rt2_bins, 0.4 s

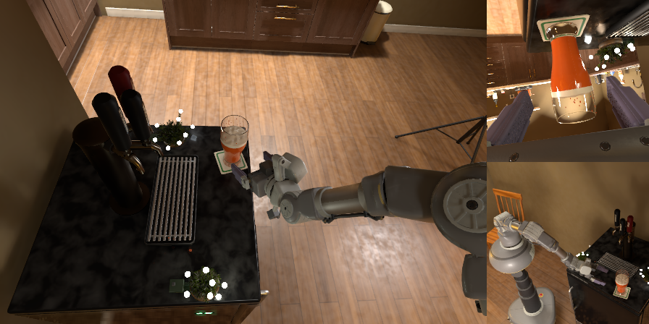R 638 -349 131, 85 -31 -43, 34 94 0, 94. Camera 399 29 763, 33 -47 -82, -74 -67 8

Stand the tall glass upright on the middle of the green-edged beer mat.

0 120 131 131 130 134 128 0
